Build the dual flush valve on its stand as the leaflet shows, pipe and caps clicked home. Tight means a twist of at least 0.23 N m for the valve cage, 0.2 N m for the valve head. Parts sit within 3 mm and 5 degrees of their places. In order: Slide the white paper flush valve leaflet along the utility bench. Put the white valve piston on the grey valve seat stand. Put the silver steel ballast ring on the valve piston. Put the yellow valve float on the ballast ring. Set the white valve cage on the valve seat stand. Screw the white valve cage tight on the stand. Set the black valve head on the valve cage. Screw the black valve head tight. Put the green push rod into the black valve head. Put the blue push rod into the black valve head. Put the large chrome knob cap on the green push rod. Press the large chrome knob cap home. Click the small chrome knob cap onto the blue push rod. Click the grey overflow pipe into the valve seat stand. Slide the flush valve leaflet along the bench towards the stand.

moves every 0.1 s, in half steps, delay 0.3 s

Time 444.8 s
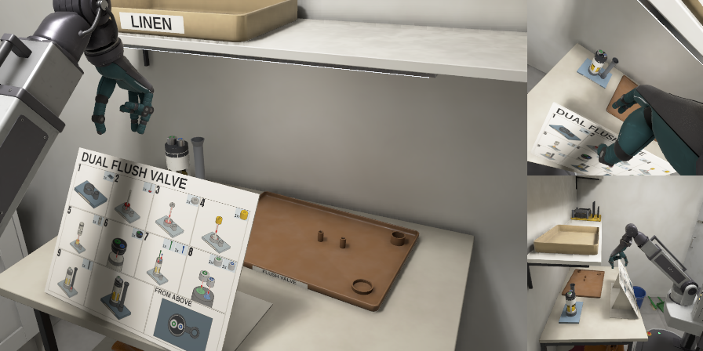C527 R431586469483596476556530577069t515506622i524590623m506590623r492531578l482532570e419545440

done
